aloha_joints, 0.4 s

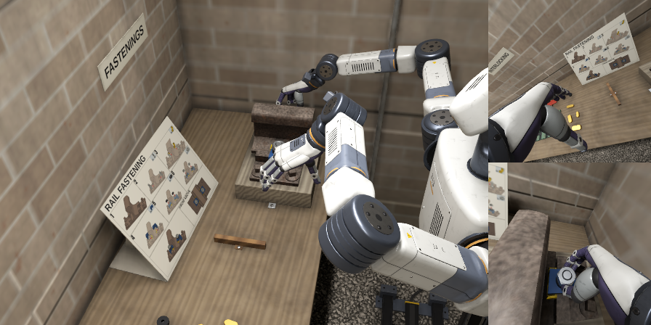R joints 76 101 -91 86 101 -35 20, 451 -652 158, 18 29 -94, 84 -54 -1, 32, tips 11 24 124, 25 70 125, 6 72 125, -10 42 56, -22 42 51. L joints 125 10 -91 105 -92 90 -85, 446 -69 399, 0 0 -100, -100 0 0, 96, tips 15 12 123, 21 -106 124, 4 -106 125, -13 -107 122, -28 -104 102. Torso joints 706. Base. Camera 458 796 1223, 8 -74 -66, -100 -6 -6
[2.186, 0.182, -1.582, 1.840, -1.603, 1.562, -1.483, 1.00, 0.015, 0.012, 0.123, 0.021, -0.106, 0.124, 0.004, -0.106, 0.125, -0.013, -0.107, 0.122, -0.028, -0.104, 0.102, 1.331, 1.759, -1.593, 1.505, 1.767, -0.612, 0.349, 0.33, 0.011, 0.024, 0.124, 0.025, 0.070, 0.125, 0.006, 0.072, 0.125, -0.010, 0.042, 0.056, -0.022, 0.042, 0.051, 0.706, 0.000, 0.000, 0.000]

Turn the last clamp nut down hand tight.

[2.186, 0.183, -1.583, 1.841, -1.604, 1.562, -1.483, 1.00, 0.015, 0.012, 0.123, 0.021, -0.106, 0.124, 0.004, -0.106, 0.125, -0.013, -0.107, 0.122, -0.028, -0.104, 0.102, 1.241, 1.778, -1.518, 1.702, 1.102, -0.705, 1.319, 0.18, 0.020, 0.049, 0.115, 0.023, 0.057, 0.121, 0.006, 0.058, 0.120, -0.011, 0.043, 0.056, -0.021, 0.041, 0.052, 0.706, 0.000, 0.000, 0.000]
